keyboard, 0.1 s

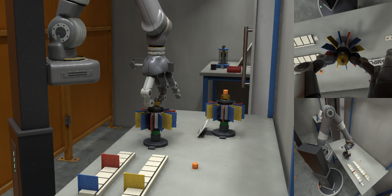R 32 289 1325, 0 100 0, 48 0 88, 38, tips 0 -32 158, 30 125 157, 0 29 160, -30 125 157. Base. Camera 1296, 0 20 98, 100 0 0

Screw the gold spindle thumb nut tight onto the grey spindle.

> f1 q12
